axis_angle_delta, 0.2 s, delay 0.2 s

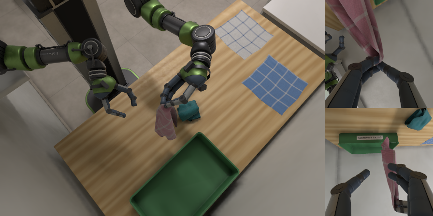R 411 -95 1052, 88 13 -46, -15 99 0, 40, tips 0 -29 146, 12 28 146, -12 28 146. L 534 -13 1203, 4 -96 -28, 84 -12 53, 0, tips 0 4 143, 12 -2 147, -12 -2 146. Base. Camera 675 -167 1750, -24 23 -94, 68 74 1

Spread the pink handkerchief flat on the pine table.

right position: 0.2 -1.2 -1.1; rotation: 0.03 0.15 0.99 1.8; gripper: 4.0; thumb: 0.0 0.0 0.0; index: 0.0 0.0 0.0; middle: 0.0 0.0 0.0
left position: 0.0 0.0 -0.2; rotation: -0.63 0.77 -0.10 6.4; thumb: 0.0 -2.1 -1.2; index: 0.0 2.0 -1.1; middle: 0.0 1.8 -1.1
base: 0.0 0.0 0.0
